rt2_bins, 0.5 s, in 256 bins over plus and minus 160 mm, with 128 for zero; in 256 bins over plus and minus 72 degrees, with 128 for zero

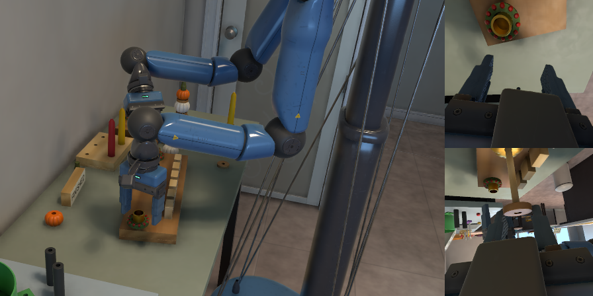R 409 134 182, -43 58 -70, -80 -60 0, 38. L 361 347 102, 0 0 -100, -97 23 0, 71. Base. Camera 61 1308 803, 12 -88 -46, -98 -19 11

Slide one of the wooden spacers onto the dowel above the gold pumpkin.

0 128 128 116 128 128 128 180 128 128 128 128 128 128 62 128 128 128
